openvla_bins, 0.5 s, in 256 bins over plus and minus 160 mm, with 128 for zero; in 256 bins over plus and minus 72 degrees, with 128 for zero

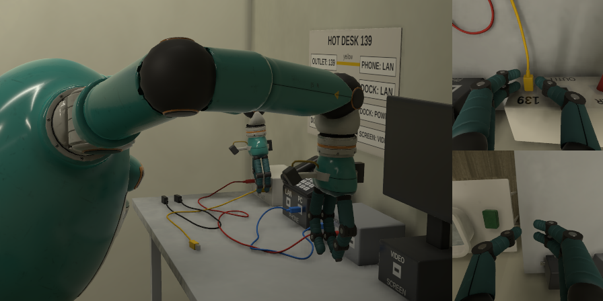R 165 150 1023, -1 99 17, -30 -16 94, 19, tips 0 -18 145, 12 17 147, -12 17 147. L 101 104 1900, 10 99 11, -17 -9 98, 23, tips 0 21 145, 12 -20 146, -12 -19 146. Base. Camera 471, 0 -99 -17

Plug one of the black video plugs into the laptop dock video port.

128 128 128 128 128 128 39 128 128 128 128 128 128 128 128 128 67 92 104 130 128 131 24 128 120 126 128 136 126 128 134 127 128 128 128
